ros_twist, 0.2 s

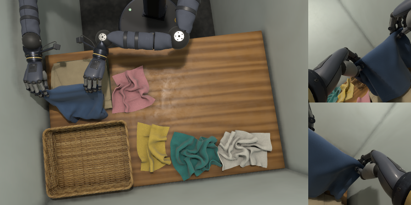R 735 -305 190, 66 22 -72, 68 23 70, 0, tips 21 45 122, 24 61 126, 4 59 126, -13 54 122, -28 55 109. L 672 -118 190, 70 -4 -72, -71 4 -70, 0, tips 20 -46 121, 21 -63 127, 4 -58 125, -12 -52 122, -28 -53 109. Base. Camera 765 191 1169, -9 -2 -100, -22 98 0

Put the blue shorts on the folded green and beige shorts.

right_twist: {linear: {x: -0.075, y: -0.025, z: -0.059}, angular: {x: 0.00, y: -0.08, z: -0.01}}
right_gripper: {position: 0.000}
right_thumb: {thumb_x: 0.000, thumb_y: 0.000, thumb_z: 0.000}
right_index: {index_x: 0.000, index_y: 0.000, index_z: 0.000}
right_middle: {middle_x: 0.000, middle_y: 0.000, middle_z: 0.000}
right_ring: {ring_x: 0.000, ring_y: 0.000, ring_z: 0.000}
right_little: {little_x: 0.000, little_y: 0.000, little_z: 0.000}
left_twist: {linear: {x: -0.078, y: -0.025, z: -0.057}, angular: {x: -0.02, y: -0.03, z: -0.02}}
left_gripper: {position: 0.000}
left_thumb: {thumb_x: 0.000, thumb_y: 0.000, thumb_z: 0.000}
left_index: {index_x: 0.000, index_y: 0.000, index_z: 0.000}
left_middle: {middle_x: 0.000, middle_y: 0.000, middle_z: 0.000}
left_ring: {ring_x: 0.000, ring_y: 0.000, ring_z: 0.000}
left_little: {little_x: 0.000, little_y: 0.000, little_z: 0.000}
cmd_vel: {linear: {x: 0.000, y: 0.000}, angular: {z: 0.00}}
